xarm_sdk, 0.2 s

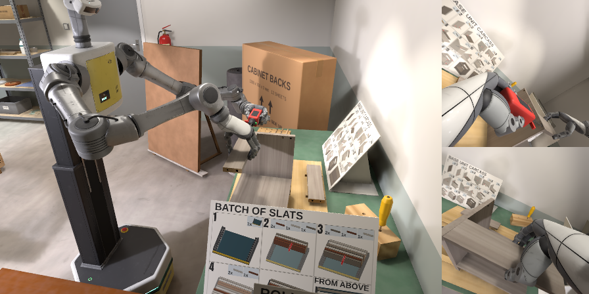R 752 -257 1014, -3 20 -98, 100 -8 -5, 53, tips 13 15 134, 25 84 135, 7 85 135, -11 86 131. L 759 75 1007, -7 -100 2, -100 7 3, 35, tips 15 -27 133, 23 -78 136, 5 -77 135, -12 -67 131. Base. Camera 896 -1190 1509, -20 87 -45, 98 21 -3
right.set_servo_cartesian([751.5, -257.5, 1013.6, -177.3, -11.5, 85.1])
right.set_gripper_position(436)
right.move_thumb(12.8, 15.4, 134.0)
right.move_index(25.1, 84.4, 134.9)
right.move_middle(7.5, 85.3, 135.1)
right.move_ring(-10.6, 85.7, 131.5)
left.set_servo_cartesian([759.1, 75.0, 1006.5, 53.8, -87.7, 32.2])
left.set_gripper_position(287)
left.move_thumb(14.7, -26.6, 133.1)
left.move_index(22.9, -78.3, 135.6)
left.move_middle(5.2, -77.4, 134.8)
left.move_ring(-11.9, -67.5, 130.7)
base.move(0.0, 0.0, 0.0)

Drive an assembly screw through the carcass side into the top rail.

right.set_servo_cartesian([750.3, -251.4, 1014.5, -175.8, -11.9, 85.1])
right.set_gripper_position(314)
right.move_thumb(13.9, 70.9, 110.9)
right.move_index(22.7, 52.9, 126.4)
right.move_middle(6.9, 67.5, 131.1)
right.move_ring(-11.1, 78.1, 131.1)
left.set_servo_cartesian([756.6, 66.4, 1009.2, -2.5, -88.5, 88.2])
left.set_gripper_position(162)
left.move_thumb(21.6, -75.9, 108.4)
left.move_index(21.6, -43.3, 122.6)
left.move_middle(6.4, -59.8, 129.4)
left.move_ring(-11.0, -67.2, 130.7)
base.move(0.1, 0.0, 0.0)
